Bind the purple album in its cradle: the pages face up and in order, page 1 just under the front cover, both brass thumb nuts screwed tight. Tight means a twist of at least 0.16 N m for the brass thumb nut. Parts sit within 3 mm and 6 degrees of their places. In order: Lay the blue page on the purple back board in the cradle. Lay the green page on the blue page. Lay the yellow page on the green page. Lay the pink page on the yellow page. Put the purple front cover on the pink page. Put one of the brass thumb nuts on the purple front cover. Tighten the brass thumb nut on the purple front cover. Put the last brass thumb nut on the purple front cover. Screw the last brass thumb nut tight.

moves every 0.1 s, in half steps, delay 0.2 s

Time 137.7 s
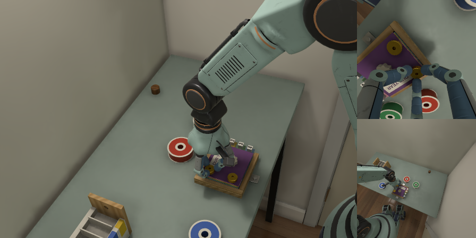C545 R504691398501600500404501529019t500482646i516508646m485509646e549563362

R500500500500608500500t500506498i492497497m507495497
R500502500500606500500t500507497i491496496m508494496
R501502502500608500500
R501502502500608500500t500509496i489495495m510493495
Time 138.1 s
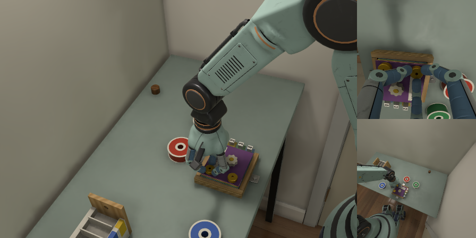C545 R504691398501600500454501589019t500482646i516508646m485509646e549563362

R500502500500608500500i488494494m511493494
R500502500500608500500t500510495i487494493m512492493
R500502500500608500500
R500502500500606500500
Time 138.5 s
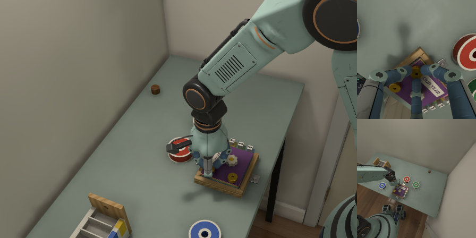C545 R504691398501600499534500594018t500483646i515508645m486509645e549563362

R500502500502608499500t500506497i493497497m507495496
R500502500502608499500t500503499i496499499m503497499
R498502501500608500500
R501502502500608500500
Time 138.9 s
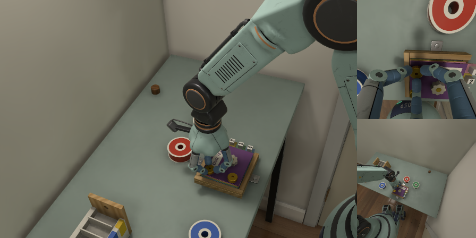C545 R504691398501600500591499541019t500482646i516508645m485509646e549563362

R501502502500608500500t500505498i495498498m505496497
R500502500500602500500t500506497i494497497m507495496
R500502500500562500500t500507497i493496497m508495496
Rt500507497m509495496
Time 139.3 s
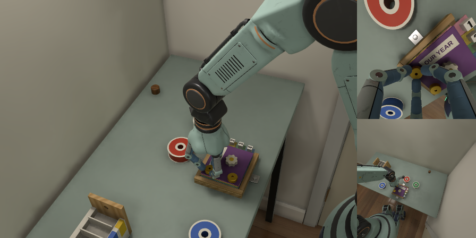C545 R504691398501600499593499463019t500482646i515508645m485509646e549563362

hold
hold
R500502500500496500500t500503498i496498498m504497498
R500502500500490500500t500499500i499500500m499500500
R501502502500480500500t500498500i502501500m498501500
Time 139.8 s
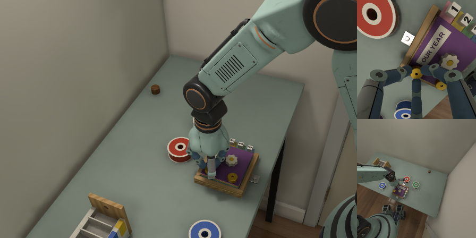C545 R504691398501600499589499454019t500483646i515508645m485509646e549563362

R500502500500466500500t500497500i503502500m497502500
R500502500500436500500
R500500500500406500500
R500500500500394500500t500499500m499501500
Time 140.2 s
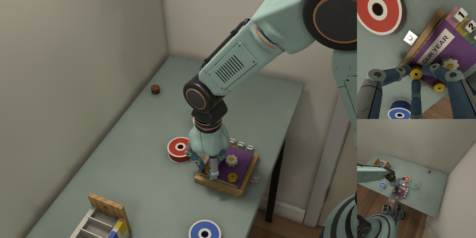C545 R504691398501600499596499474024t500480646i517510645m482510646e549563362

R500500500500394500500t500498501i502501501m498501501
R498500501501392502500
R498500501501392502500t500498501
R500500500500392500500
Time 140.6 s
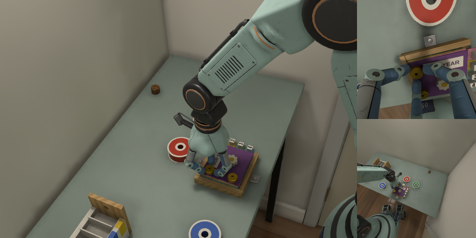C545 R504691398501600500591499540027t500478646i519511646m481511646e549563362

R500500500500392500500i501501500
R500500500500394500500
R500500500500392500500
R500500500500392500500
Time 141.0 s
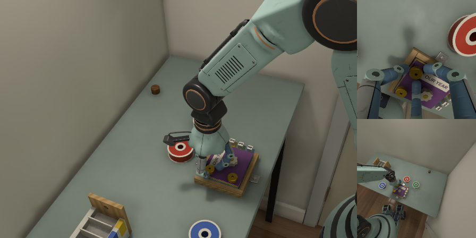C545 R504691398501600500534500594030t500476647i520511646m480511647e549563362

R500500500500392500500
R500500500500394500500
R500500500500394500500
R500500500500392500500
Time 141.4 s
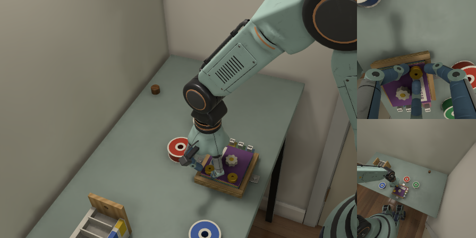C545 R504691398501600500446500584031t500476647i521512646m480511647e549563362

R500500500500392500500
R500500500500392500500
R500500500500392500500
R500500500502394499500
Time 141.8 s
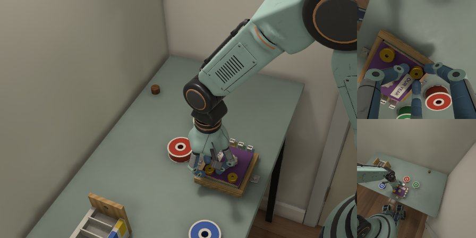C545 R504691398500600500402500518031t500476647i521512646m480511647e549563362

R500500500502394499500
R500500500500392500500
R500500500500392500500
R500500500500392500500
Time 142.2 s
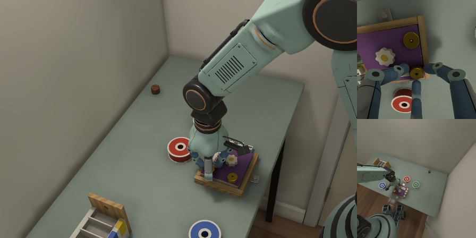C545 R504691398501600500419501442031t500476647i521512646m480511647e549563362

R500500500500392500500
R500500500500392500500
R500500500500392500500
R500500500500394500500
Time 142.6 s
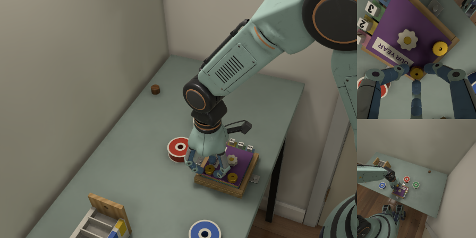C545 R504691398501600500477500403031t500476647i521512646m480511647e549563362

R500500500500400500500
R500500500500438500500
R500500500500478500500
hold
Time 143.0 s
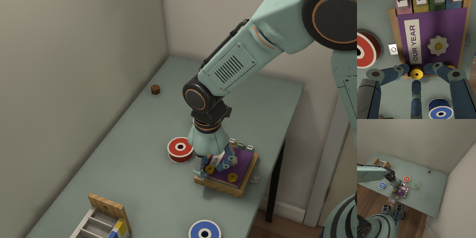C545 R504691398501600500558499418031t500476647i521512646m480511647e549563362

hold
R502500499500504500500t500505500i496498500m505497500
R502500499500510500500
R500500500500520500500t500505500i496498500m505497500
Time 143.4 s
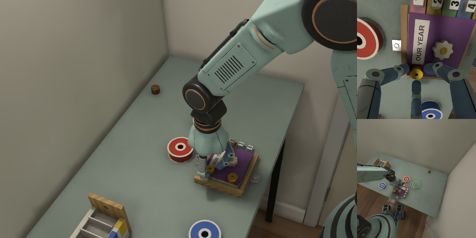C545 R504691398501600500560499420031t500477647i521512646m480511647e549563362

R500500500500532500500t500505500i496497500m501500500
R500500500500562500500t500500499i496497500
R500500500500592500500t500500499i498499500
R500500500500606500500t500506497i495497497m508494496
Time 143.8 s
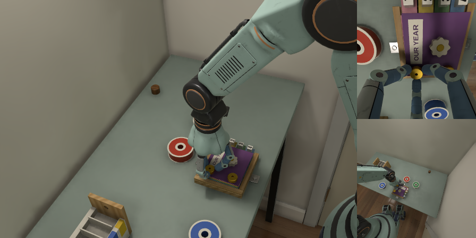C545 R504691398501600500543499410022t500482647i516510647m484510647e549563362

R500500500500606500500t500511496i490495494m513491493
R500500500500608500500t500514495i486492492m517489491
R500500500500608500500
R500500500500608500500
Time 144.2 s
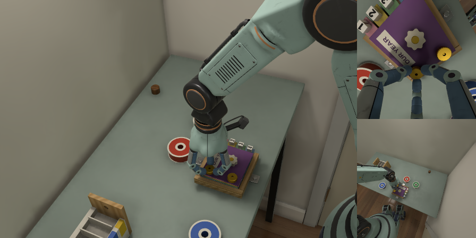C545 R504691398501600500467500406019t500483646i515509646m485510647e549563362

R500500500500608500500t500512494i486493492m515489491
R500502500500606500500
R500502500500608500500
R500500500500608500500
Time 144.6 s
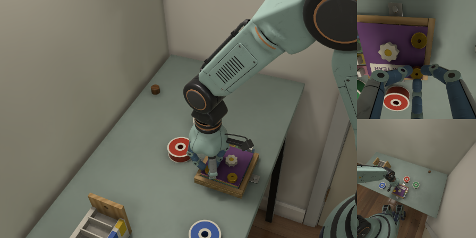C545 R504691398501600500409501459018t500483647i515509646m485510647e549563362

R500500500500606500500
R500502500498608501500
R500502500498608501500
R500500500500608500500
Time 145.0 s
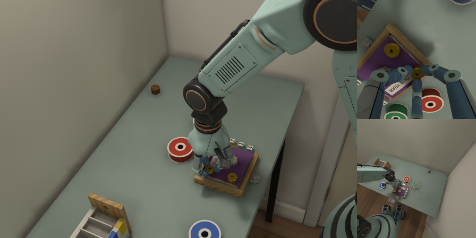C545 R504691398501600500407501538018t500483646i515509646m485510647e549563362

R500500500500606500500
R501502502500608500500
R501502502500608500500
R500500500500608500500
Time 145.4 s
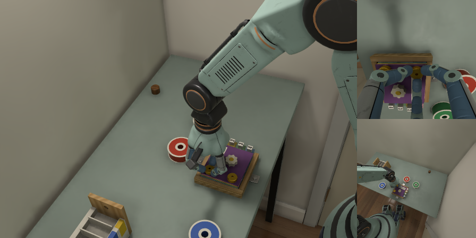C545 R504691398501600500464500593018t500483646i515509646m485510647e549563362

R500500500500608500500
R500502500500606500500
R500502500500608500500
R500502500500608500500
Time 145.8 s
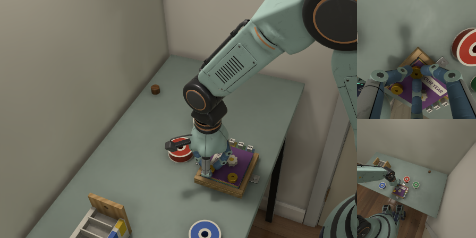C545 R504691398501600500542500591018t500483646i515508646m485509646e549563362

R500502500500606500500
R500500500500608500500i486494493m514488492
R500500500500608500500
R500502500500608500500
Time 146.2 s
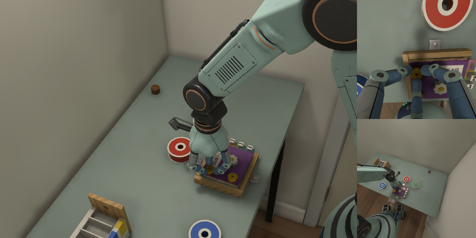C545 R504691398501600500595499531018t500483646i515509646m485509647e549563362

R500502500500600500500
R500502500500562500500
R500502500500522500500
hold
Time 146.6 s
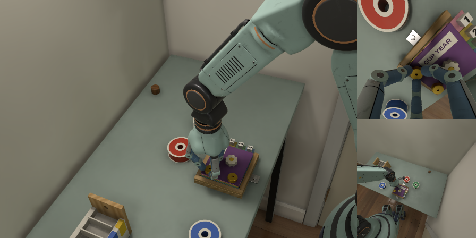C545 R504691398500600500591500458019t500483646i514509646m484509647e549563362

Ri487492493m516490491
R500500500t500509496i490494495m512492493
R500498500499494498500t500503499i497498499m504497498
R500498500500490500500t500499500i501501500m499500500
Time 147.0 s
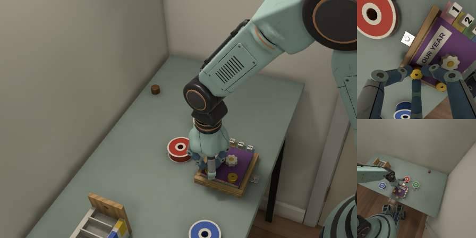C545 R504691398500600500589500455019t500483646i515509646m484509647e549563362

R500498500500480500500t500497500i503502500m497501500
R500498500500466500500t500495500i504502500m496502500
R500498500500438500500
R500500500500410500500m497502500
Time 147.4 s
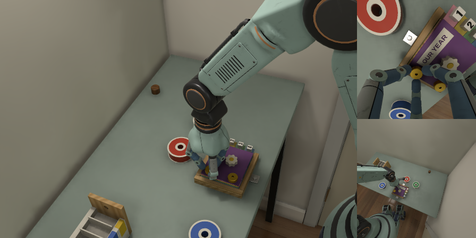C545 R504691398501600500595499469025t500480647i517511646m481510647e549563362

R500500500500396500500m499501500
R500500500500394500500t500499500i501500501
R500500500500394500500
R500500500500394500500i501500500
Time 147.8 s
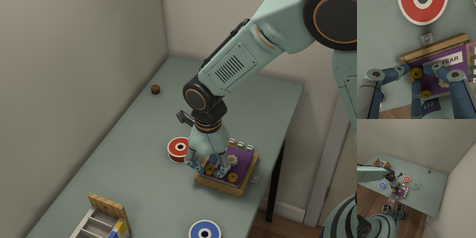C545 R504691398501600500591499540030t500477647i519512646m479512647e549563362

R500500500500396500500i501500500
R500500500500394500500
R500500500498394501500
R500500500498394501500
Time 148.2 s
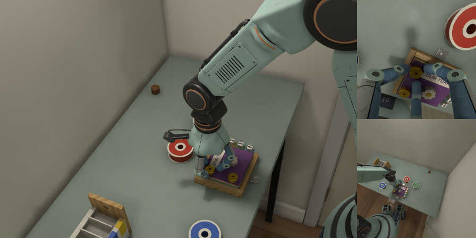C545 R504691398501600500544499590031t500476647i520512647m479512647e550563362

R500500500500394500500
R500500500500394500500
R500500500500394500500
R500500500500394500500
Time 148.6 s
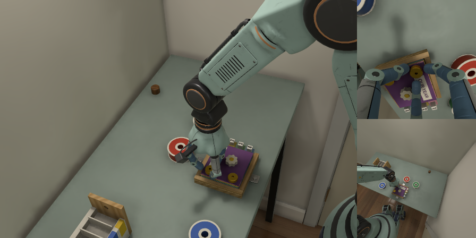C545 R504691398501600500457501590031t500476647i520512647m479512647e550563362

R500500500500394500500
R500500500500394500500
R500500500500396500500
R500500500500394500500
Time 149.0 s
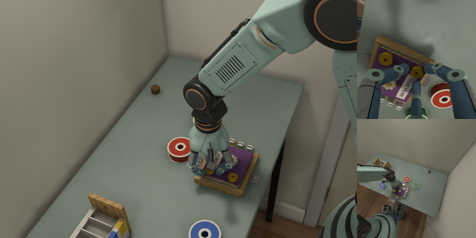C545 R504691398501600500409501542031t500476647i520512647m479512647e550563362

R500500500500394500500
R500500500500394500500
R500500500500396500500
R500500500500394500500
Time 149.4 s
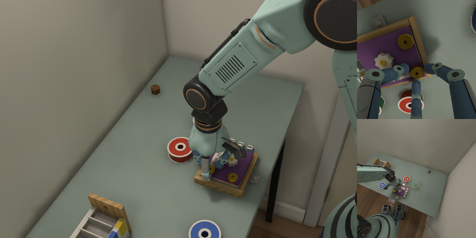C545 R504691398501600500411501455031t500476647i520512647m479512647e550563362

R500500500500394500500
R500500500500394500500
R500500500500394500500
R500500500500394500500
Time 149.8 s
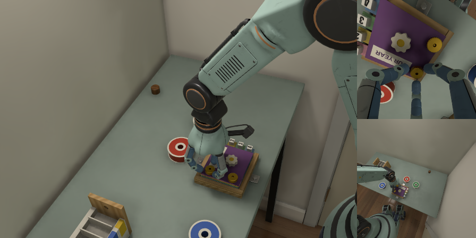C545 R504691398501600500470500405031t500476647i520512647m479512647e550563362

R500500500500394500500
R500500500501402502500
R500500500501440502500
R500500500500480500500
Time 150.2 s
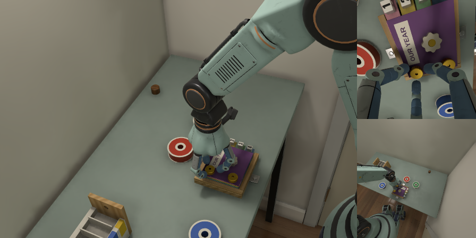C545 R504691398501600500538499407031t500476647i520512647m479512647e549563362

hold
R500500500500500500500
hold
Rt500505500i496497500m506497500
R500500500500504500500
R500500500500510500500t500505500i495497500
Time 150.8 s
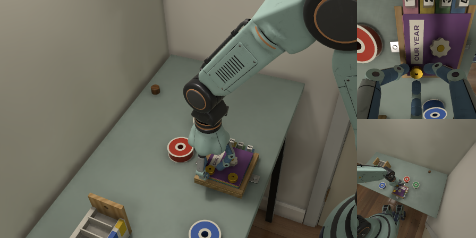C545 R504691398501600500554500416031t500477647i520512647m479512647e550563362

R500500500500514500500t500505500i495497500m503498499
R500500500500516500500t500503500i495497500m501499499
R500504500500524500500t500509496i488493494m514492493
R500508500500538500500t500519490i476487484m525485484
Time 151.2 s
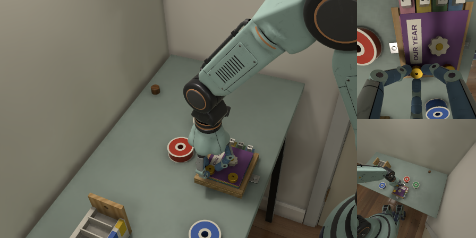C545 R504690398501600500547500412021t500482647i516509648m484510647e550563362

R499508498500564500500t500524486i471484478m531482478
R500508500500590500500t500525484i469483475m532481475
R500510500499602498500t500523485i470484477m530482477
R498514501499604498500t500518489i475486481m527485480
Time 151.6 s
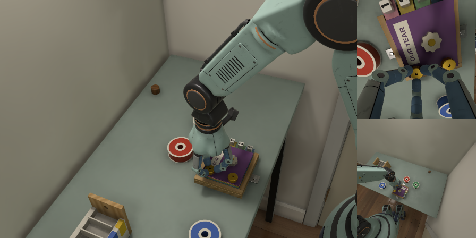C545 R504691398500600500520500402016t500484646i514508646m486508646e550563362

R500516500499606498500i474485480m528485479
R501516502500604500500t500519488i473485479m529484478
R501516502500604500500
R501516502499606498500
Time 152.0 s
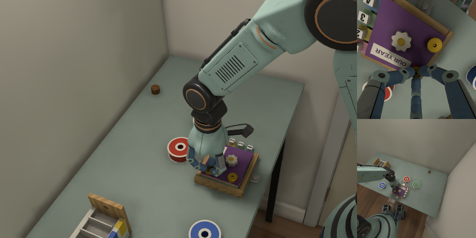C545 R504690398501600500445500416010t500488644i512506645m488506645e550563362

R501516502499606498500
R501516502499606498500
R502518499500604500500
R502518499500604500500
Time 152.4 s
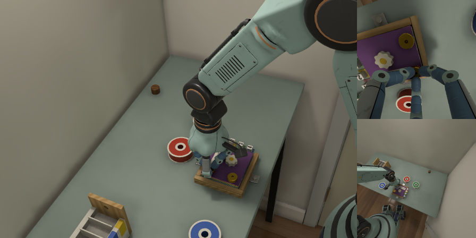C545 R504690398501600500401501489010t500488644i512506645m488506645e550563362

R502518499497604499500
R502518499497606499500
R502518499499604498500
R502518499499604498500
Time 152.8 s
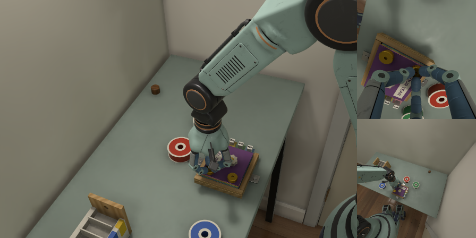C545 R504690398500600500422500562010t500488644i512506645m488506645e550563362

R502518499498604501500
R502518499498604501500
R501518497499606498500
R501518497499604498500
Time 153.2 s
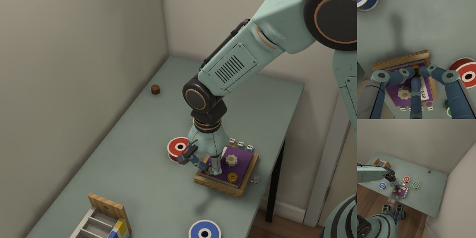C545 R504690398500600500488500599010t500488644i512506645m488506645e550563362

R501518497500604500500
R499518498498598501500
R499518498498562501500
R499518498500522500500
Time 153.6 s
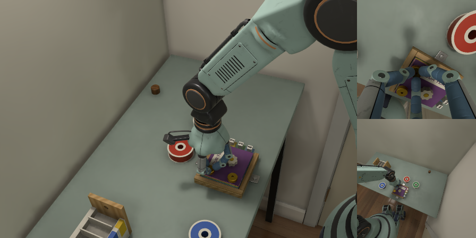C545 R504690398501600500561499579011t500488644i512506645m488506645e549563362

hold
hold
R499510498500498500500
R496502497500494500500t500513492i480489486m521489485
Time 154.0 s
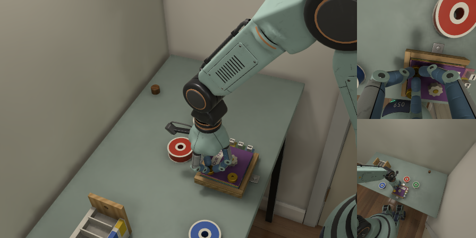C545 R504690398501600500574499567010t500488644i512506645m488506645e549563362

R496500497498484501500t500499499i495498496m505498496
R499498498498468501500t500490502i507505501m493505501
R500498500500442500500t500488503i509506502m491506502
R497500499501416502500t500488503i510506503m490507503
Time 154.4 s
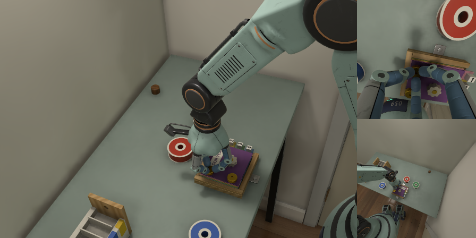C545 R504690398501600499568500573011t500487643i512506644m487506645e549563362

R498502501501402502500t500495501i505503501m495503501
R500502500500402500500t500499500m499501500
R500504500500424500500t500501500
R500504500500452500500
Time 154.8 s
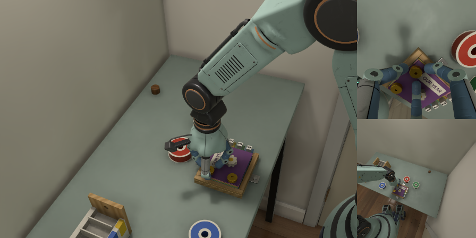C545 R504690398501600500503500600033t500475646i521512646m479512646e550563362

R500504500500476500500
hold
hold
hold
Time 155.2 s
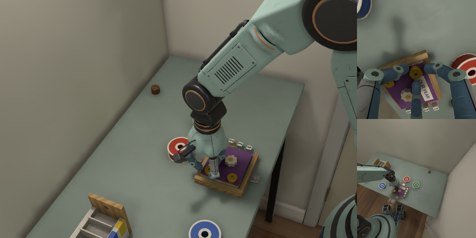C545 R504691398501600500480500598032t500476647i521512646m479512646e549563362

R503500501500506500500t500505500i497498500m504498500
R503500501500510500500
R502500499500512500500t500505500i497498500m504498500
R500502500500516500500t500505500i497498500m504498500
